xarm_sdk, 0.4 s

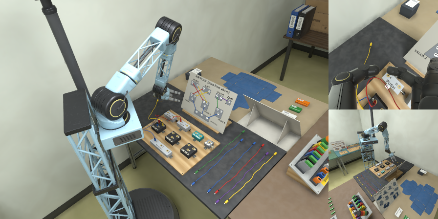R 460 516 208, 22 60 -77, 89 -44 -8, 16, tips 0 -21 158, 30 122 159, 0 18 160, -30 124 157. Camera 100 -960 1393, 17 74 -66, 94 -32 -11
arm.set_servo_cartesian([460.3, 516.2, 208.3, -174.0, -39.2, 60.0])
arm.set_gripper_position(91)
arm.move_thumb(0.0, -21.1, 158.1)
arm.move_index(30.3, 122.2, 159.2)
arm.move_middle(0.0, 18.4, 160.0)
arm.move_ring(-30.3, 124.1, 157.4)

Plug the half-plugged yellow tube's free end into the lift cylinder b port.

arm.set_servo_cartesian([475.3, 553.4, 189.5, -189.5, -45.4, 86.5])
arm.move_thumb(0.0, -21.1, 158.2)
arm.move_index(30.3, 125.7, 155.8)
arm.move_middle(0.0, 18.7, 160.2)
arm.move_ring(-30.3, 124.4, 157.2)
